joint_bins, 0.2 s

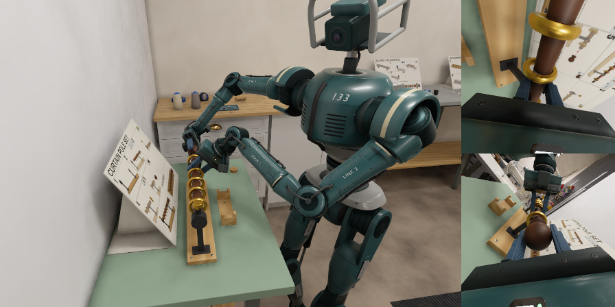R joints 82 80 -127 81 21 77 156, 405 -362 124, 35 94 1, 36 -14 92, 47. L joints 45 -14 -63 87 12 -75 -43, 456 -231 122, 55 -49 -68, 66 -24 71, 27. Torso joints 479. Base. Camera 763 592 605, -43 -79 -43, -87 49 -1

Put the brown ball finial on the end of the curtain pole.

128 128 128 128 128 128 128 139 128 128 128 128 128 128 128 0 128 128 128 128
